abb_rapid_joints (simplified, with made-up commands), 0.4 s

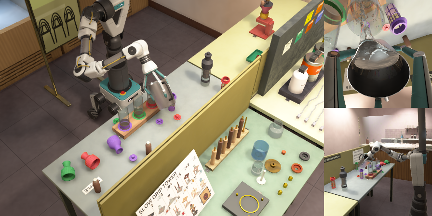R joints 64 47 -35 104 -139 91 173, 731 -282 190, 68 -11 -72, 61 64 47, 96, tips 0 -54 199, 48 26 199, -46 28 200. Torso joints 264. Base. Camera 1649 -1283 1546, -46 50 -73, 74 67 -1
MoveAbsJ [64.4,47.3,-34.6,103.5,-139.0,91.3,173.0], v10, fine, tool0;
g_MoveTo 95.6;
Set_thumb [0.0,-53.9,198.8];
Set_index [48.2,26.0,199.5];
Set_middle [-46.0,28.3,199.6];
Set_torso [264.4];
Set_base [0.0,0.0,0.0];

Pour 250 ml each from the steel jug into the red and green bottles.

MoveAbsJ [62.8,47.3,-33.1,105.4,-140.9,90.9,173.1], v20, fine, tool0;
g_MoveTo 80.8;
Set_thumb [0.0,-19.8,193.8];
Set_index [3.5,2.5,189.5];
Set_middle [-3.7,2.7,189.4];
Set_base [0.1,0.1,0.0];
